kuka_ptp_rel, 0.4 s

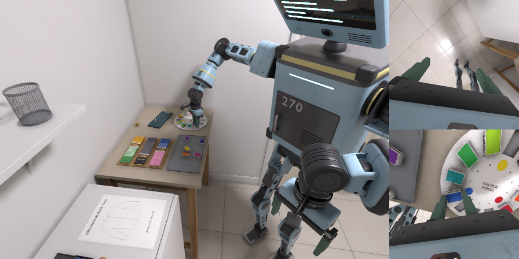R joints 25 96 -65 100 87 -43 13, 219 -587 33, -1 0 -100, -10 -100 0, 35. L joints 107 48 -98 97 -83 89 -132, 471 274 287, 0 0 -100, 0 -100 0, 110. Torso joints 519. Base. Camera 819 390 786, -42 -70 -57, -85 53 -3

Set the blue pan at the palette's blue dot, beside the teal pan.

R: PTP_REL {A1 -0.17, A2 -0.74, A3 -0.12, A4 -0.73, A5 -0.18, A6 0.22, A7 -0.13}
R: GRIP(46.4)
